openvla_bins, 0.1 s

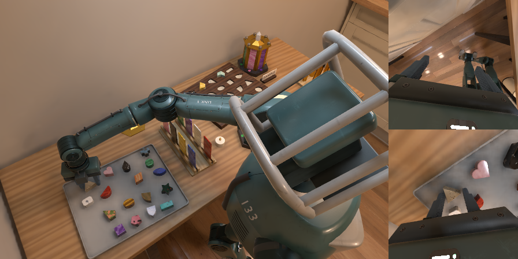R -360 185 992, -1 62 78, 97 -17 15, 44. L -112 471 506, 0 62 78, 10 -78 62, 110. Base. Camera 922, 0 -62 -78

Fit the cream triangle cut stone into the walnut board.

128 128 128 128 128 128 10 128 128 128 128 128 128 255 128 128 128
